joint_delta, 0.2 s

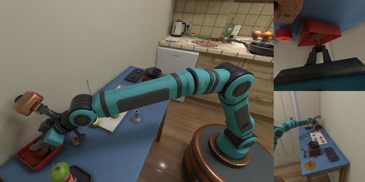R joints -33 32 67 0 25 0, 977 596 58, 69 45 -57, -55 84 0, 19. Camera 572 711 475, 25 -77 -59, -94 -33 3

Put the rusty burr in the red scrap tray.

R500501506500494500481
